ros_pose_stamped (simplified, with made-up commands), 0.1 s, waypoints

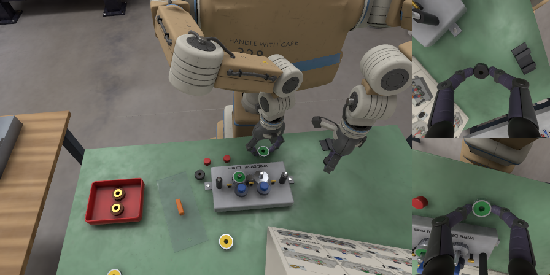R 264 -10 16, 0 0 -100, -26 96 0, 33, tips 0 -24 146, 0 25 146. L 341 154 88, 0 0 -100, -88 48 0, 25, tips 0 21 146, 0 -21 147. Base. Camera 702 -147 731, -56 -5 -82, -3 100 -5
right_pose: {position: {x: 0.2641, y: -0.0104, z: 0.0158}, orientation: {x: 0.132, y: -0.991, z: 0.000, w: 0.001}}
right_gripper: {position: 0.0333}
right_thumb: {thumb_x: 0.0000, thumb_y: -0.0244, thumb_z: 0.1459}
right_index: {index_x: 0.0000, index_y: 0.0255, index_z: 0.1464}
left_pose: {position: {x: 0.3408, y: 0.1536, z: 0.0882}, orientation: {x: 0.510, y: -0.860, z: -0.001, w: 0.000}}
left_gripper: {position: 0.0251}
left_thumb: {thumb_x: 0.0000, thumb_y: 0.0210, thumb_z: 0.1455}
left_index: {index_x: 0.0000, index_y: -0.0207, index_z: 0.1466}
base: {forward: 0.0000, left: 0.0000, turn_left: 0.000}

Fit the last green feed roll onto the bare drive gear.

right_pose: {position: {x: 0.2641, y: -0.0104, z: 0.0178}, orientation: {x: 0.132, y: -0.991, z: 0.000, w: -0.001}}
right_gripper: {position: 0.0170}
right_thumb: {thumb_x: 0.0000, thumb_y: -0.0134, thumb_z: 0.1429}
right_index: {index_x: 0.0000, index_y: 0.0084, index_z: 0.1414}
left_pose: {position: {x: 0.3408, y: 0.1531, z: 0.0883}, orientation: {x: 0.510, y: -0.860, z: -0.001, w: 0.000}}
left_gripper: {position: 0.0109}
left_thumb: {thumb_x: 0.0000, thumb_y: 0.0054, thumb_z: 0.1401}
left_index: {index_x: 0.0000, index_y: 0.0023, index_z: 0.1376}
base: {forward: 0.0005, left: 0.0001, turn_left: 0.000}
